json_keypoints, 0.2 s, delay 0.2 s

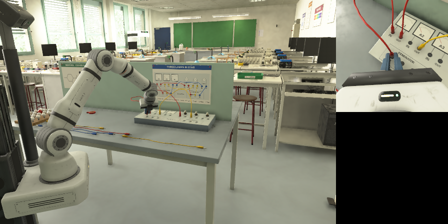R 549 455 80, -1 64 -77, 100 1 0, 10. Base. Camera 260 -1012 525, 27 92 -29, 96 -29 -3
{"arm": {"points": [550.1, 378.4, 172.2, 533.8, 455.3, 80.2, 564.2, 455.6, 80.1]}, "base": [0.0, 0.0, 0.000]}

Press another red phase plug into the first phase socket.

{"arm": {"points": [550.3, 378.5, 161.8, 539.0, 455.4, 69.8, 559.4, 455.7, 69.7]}}
